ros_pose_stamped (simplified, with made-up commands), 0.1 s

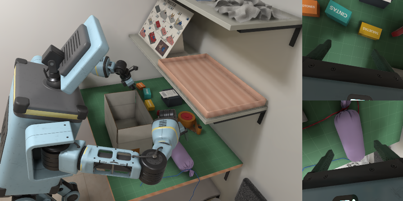R 608 -147 945, 34 0 -94, 94 1 34, 110. L 580 405 933, 48 0 -88, 1 -100 0, 110. Base. Camera 70 -924 1861, 35 74 -58, 92 -38 7
right_pose: {position: {x: 0.6078, y: -0.1475, z: 0.9447}, orientation: {x: 0.694, y: 0.699, z: 0.122, w: 0.125}}
right_gripper: {position: 0.1096}
left_pose: {position: {x: 0.5800, y: 0.4050, z: 0.9333}, orientation: {x: -0.969, y: -0.004, z: -0.248, w: 0.000}}
left_gripper: {position: 0.1099}
base: {forward: 0.0000, left: 0.0000, turn_left: 0.000}

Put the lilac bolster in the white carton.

right_pose: {position: {x: 0.6126, y: -0.1502, z: 0.9337}, orientation: {x: 0.695, y: 0.703, z: 0.107, w: 0.108}}
left_pose: {position: {x: 0.5798, y: 0.4050, z: 0.9332}, orientation: {x: -0.969, y: -0.004, z: -0.248, w: 0.000}}
left_gripper: {position: 0.1100}
